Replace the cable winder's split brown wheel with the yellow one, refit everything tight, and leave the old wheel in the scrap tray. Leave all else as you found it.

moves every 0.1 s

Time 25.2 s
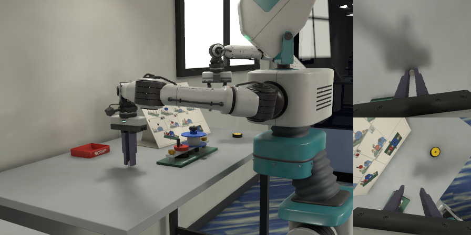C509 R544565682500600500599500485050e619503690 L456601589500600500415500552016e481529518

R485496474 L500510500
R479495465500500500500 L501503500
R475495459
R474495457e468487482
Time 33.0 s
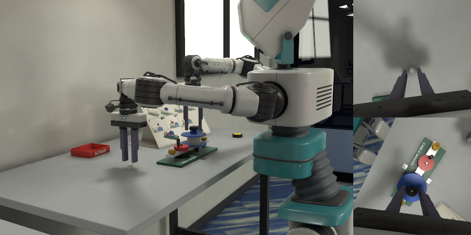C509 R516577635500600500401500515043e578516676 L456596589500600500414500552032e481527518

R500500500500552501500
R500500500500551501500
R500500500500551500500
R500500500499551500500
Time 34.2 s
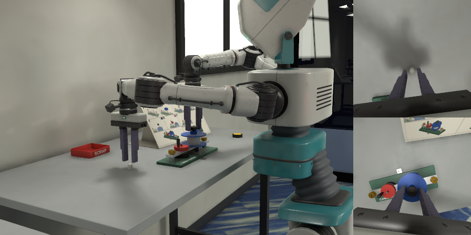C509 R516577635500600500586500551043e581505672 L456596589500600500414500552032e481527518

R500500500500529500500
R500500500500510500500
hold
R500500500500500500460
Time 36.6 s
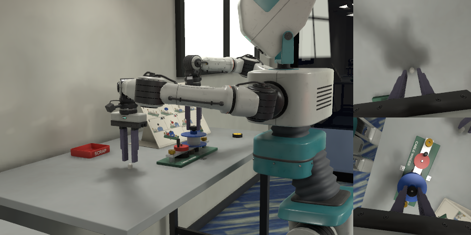C509 R516577635500600500402500522030e578515676 L456596589500600500414500552032e481527518

R499500500500448500500
R499500500500447500500
R499500501500447500500
R499500501500447500500
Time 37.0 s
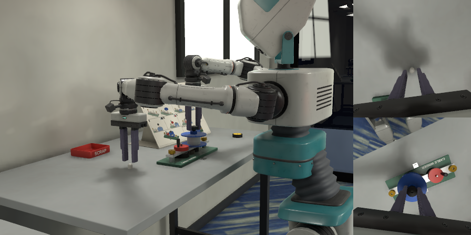C509 R516577635500600500416500445030e578519676 L456596589500600500414500552032e481527518

R499500500500447500500
R499500500500448500500e499503500
R499500500500448500500
R499500500500447500500
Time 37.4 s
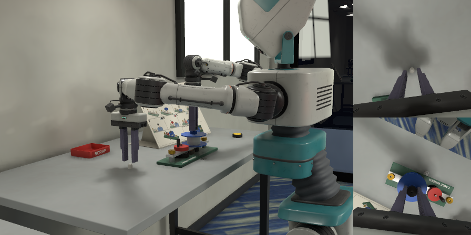C509 R516577635500600500471500404030e577521677 L456596589500600500414500552032e481527518

R499500500500447500500
R499500500500451500500
R499500500500470500500
R499500500500489500500
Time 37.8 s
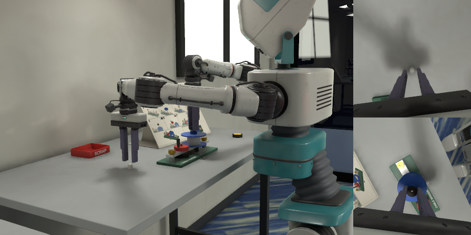C509 R516577635500600500536500407030e577523677 L456596589500600500414500552032e481527518

hold
hold
R499500500500501500513
hold
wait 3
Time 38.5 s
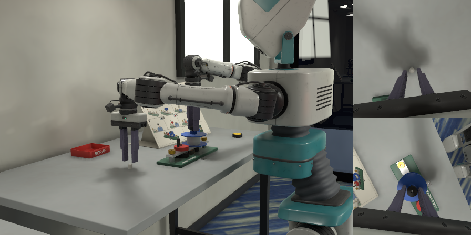C509 R516577635500600500538500408043e577523677 L456596589500600500414500552032e481527518

hold
R500500500500504500500
R500500500500522500500
R500500500500541500500
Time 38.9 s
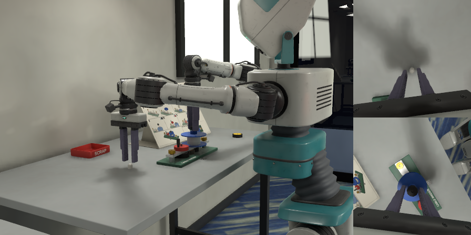C509 R516577635500600500524500403043e577523677 L456596589500600500414500552032e481527518

R500500500500549500500e501492499
R500500500500551500500
R500500500500552500500
R500500500500552500500
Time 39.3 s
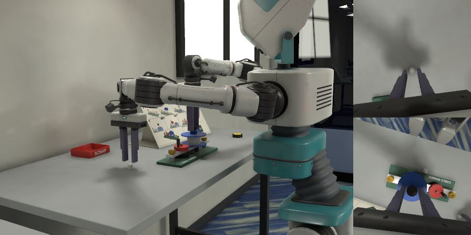C509 R516577635500600500450500414043e577520677 L456596589500600500414500552032e481527518

R500500500500551500500
R500500500500551500500
R500500499500551500500
R500500499500551500500e503491499
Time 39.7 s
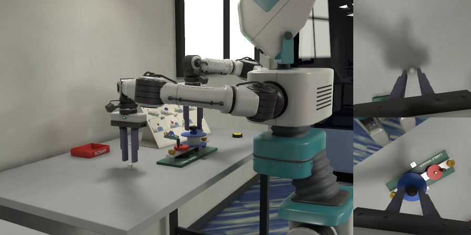C509 R516577635500600500403500474043e577518676 L456596589500600500414500552032e481527518

R500500500500551500500
R500499500499552500500
R500500500500552501500
R500500500500551500500
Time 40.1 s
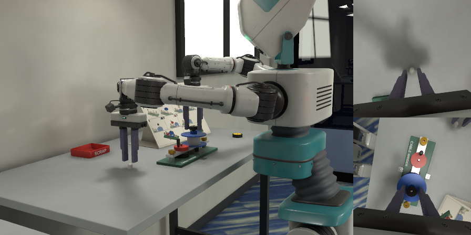C509 R516577635500600500414500551043e578515676 L456596589500600500414500552032e481527518

R500500500500551500500
R500500500500551500500
R501500500500551500500e503489498
R500500500500551500500
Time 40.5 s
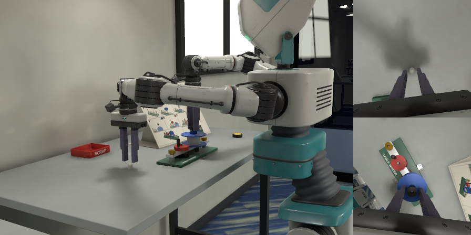C509 R516577635500600500474500597043e579511675 L456596589500600500414500552032e481527518

R500500500500551501500
R500500500500552500500
R500500500500552500500
R500500500500551500500
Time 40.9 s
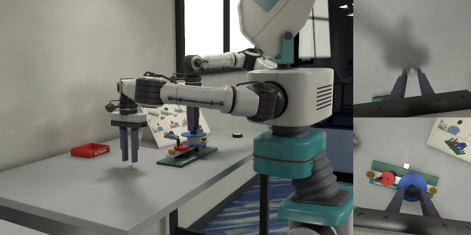C509 R516577635500600500551500586043e580508674 L456596589500600500414500552032e481527518

R500500500500551500500
R500500500500548500500
R499499500500530500500e502491496
R500500500
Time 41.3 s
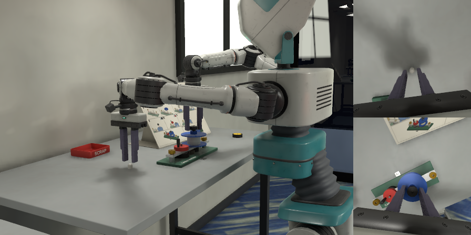C509 R516577635500600500592500539043e581504672 L456596589500600500414500552032e481527518

hold
R500500500500499500460
R500500500500500500460
R500500500500500500460
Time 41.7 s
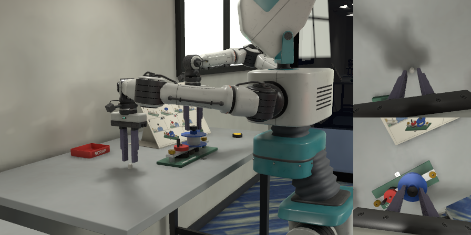C509 R516577635500600500593500538032e581503672 L456596589500600500414500552032e481527518

R500500500500500500468
R499500500500496500500
R499500500500478500500
R499500500500459500500
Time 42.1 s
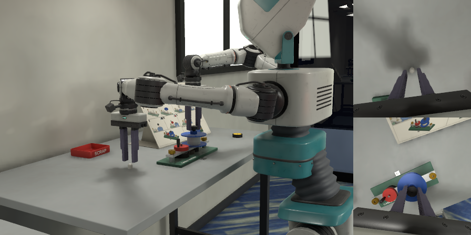C509 R516577635500600500586500550030e580504672 L456596589500600500414500552032e481527518

R499500500500450500500
R499500500500449500500
R500500500500449500500
R500500500500448500500
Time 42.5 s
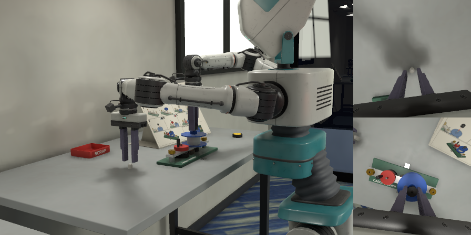C509 R516577635500600500527500596030e580509674 L456596589500600500414500552032e481527518

R500500500500448500500
R500500500500449500500e499506502
R500500500500449500500
R500500500500449500500
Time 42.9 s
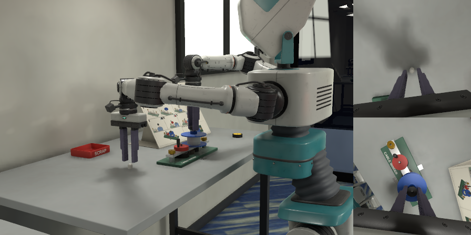C509 R516577635500600500451500587030e579512675 L456596589500600500414500552032e481527518

R500500500500449500500
R499500500500448500500
R499500500500448500500
R499500500500449500500
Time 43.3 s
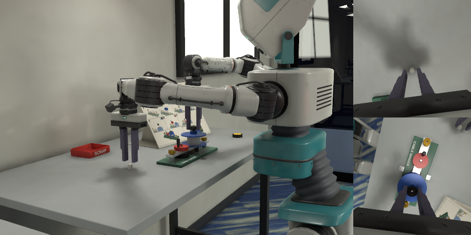C509 R516577635500600500404500527030e578516676 L456596589500600500414500552032e481527518

R499500501500449500500
R499500501500449500500e499503500
R499500501500449500500
R499500501500448500500
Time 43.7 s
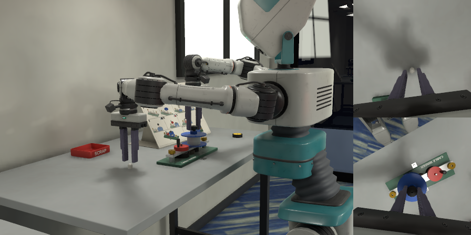C509 R516577635500600500413500451030e578519677 L456596589500600500414500552032e481527518

R499500501500448500500 L500500500
R499500500500449500500
R499500500500449500500
R499500500501449500500
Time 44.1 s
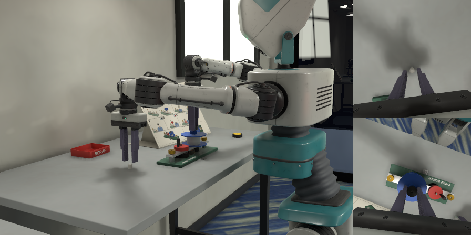C509 R516577635500600500473500404030e577522677 L456596589500600500414500552032e481527518

R499500500501449500500
R499500500500452500500
R499500500500470500500
hold
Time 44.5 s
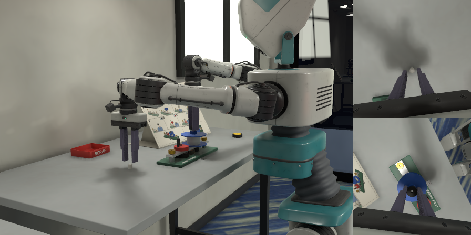C509 R516577635500600500536500407030e576524677 L456596589500600500414500552032e481527518

hold
hold
R499500500500500500513
hold
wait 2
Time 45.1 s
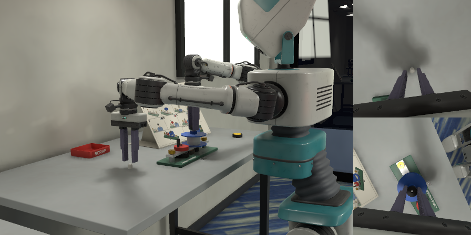C509 R516577635500600500538500407039e576524677 L456596589500600500414500552032e481527518

hold
hold
R500500500500512500500
R500500500500533500500e502492500
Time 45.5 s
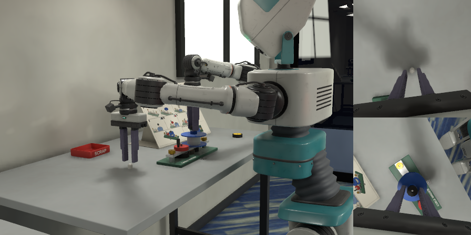C509 R516577635500600500524500403043e576524677 L456596589500600500414500552032e481527518

R500500500500547500500
R500500500500550500500
R500500500500551500500
R500500500500552500500
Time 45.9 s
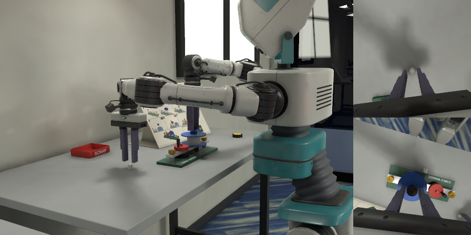C509 R516577635500600500449500414043e577520677 L456596589500600500414500552032e481527518

R500500500500551500500
R500500500500551500500
R500500500500551500500
R500500499500551500500
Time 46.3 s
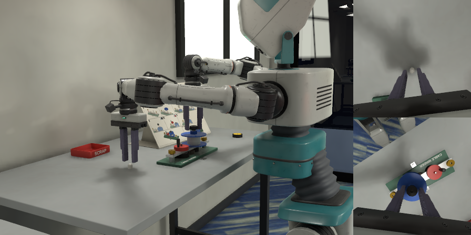C509 R516577635500600500403500474043e578518676 L456596589500600500414500552032e481527518

R500500499500552500500
R500500500500552500500e503491499
R500500500500551500500
R500500500500551500500
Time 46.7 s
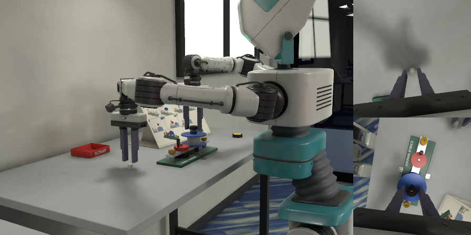C509 R516577635500600500414500551043e578515676 L456596589500600500414500552032e481527518

R500500500500551500500
R500500501500551501500
R500500500500551501500
R500500500500551500500e502489497
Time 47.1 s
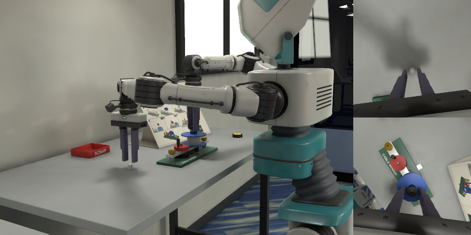C509 R516577635500600500474500597043e579513675 L456596589500600500414500552032e481527518

R500500500500552500500
R500500500500552500500
R500500500500551500500
R500500500500551500500
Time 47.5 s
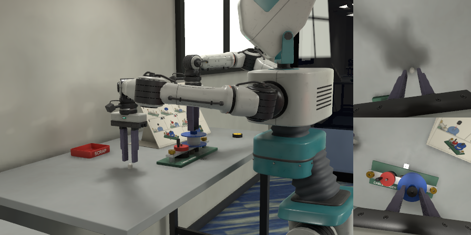C509 R516577635500600500551500586043e580508674 L456596589500600500414500552032e481527518

R500499500500551500500
R500499500500551500500
R500500500500540500500
R500500500500519500500
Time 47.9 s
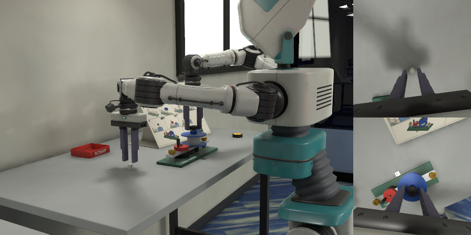C509 R516577635500600500592500538043e580505672 L456596589500600500414500552032e481527518

hold
R500500500
R500500500500500500460
R500500500500500500460
R500500500500500500460
hold
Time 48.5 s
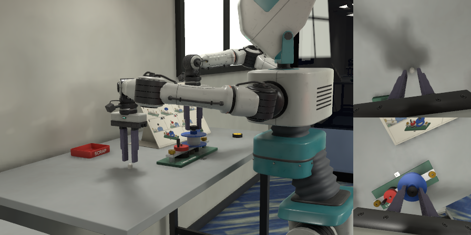C509 R516577635500600500593500537040e580504672 L456596589500600500414500552032e481527518

R499500500500500501469
hold
R499500500500488500500e500499499
R499500500500468500500
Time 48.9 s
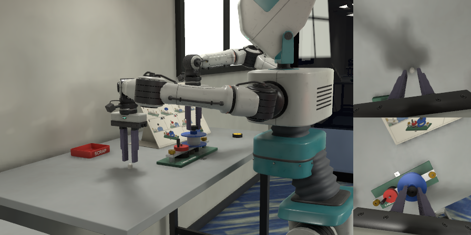C509 R516577635500600500590500544030e581504672 L456596589500600500414500552032e481527518

R499500500500454500500
R499500500500450500500
R500500500500450500500
R500500500500450500500
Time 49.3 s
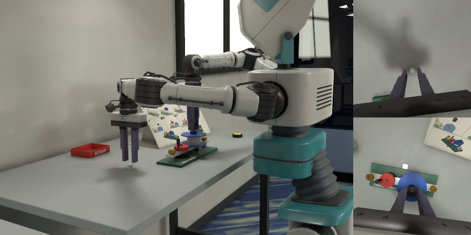C509 R516577635500600500539500592030e580508674 L456596589500600500414500552032e481527518

R500500500500449500500
R500500500500450500500
R500500500500450500500
R500500500500450500500e499506502
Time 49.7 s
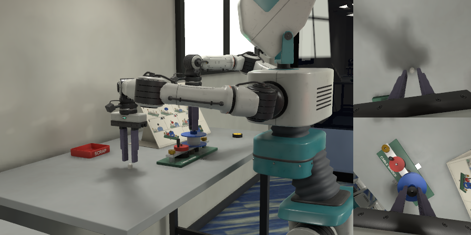C509 R516577635500600500464500593030e579513675 L456596589500600500414500552032e481527518

R500500500500450500500
R500500500500450500500
R499500500500450500500
R499500500500450500500
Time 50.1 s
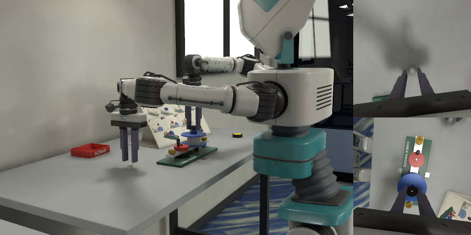C509 R516576635500600500414500550030e578516676 L456596589500600500414500552032e481527518

R499500500500450500500
R499500501500450500500
R499500501500450500500e499503500
R499500501500450500500
